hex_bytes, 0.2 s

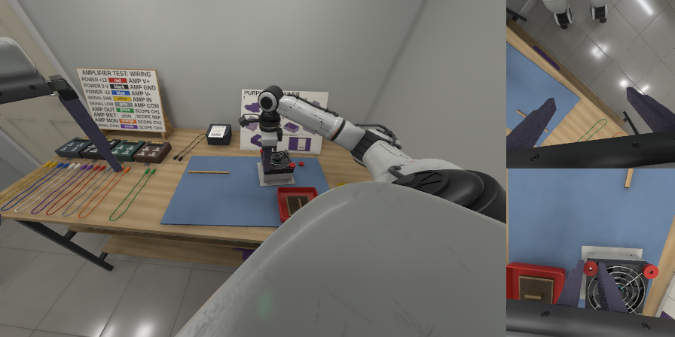R 52 442 492, 0 100 0, 1 0 100, 24. L -280 184 161, 0 100 0, -69 0 -73, 128. Base. Head -47 43. Camera 548, 0 68 73, 100 0 0

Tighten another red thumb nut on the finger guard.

800800800800800800BB8800800800800800800000800800800800800
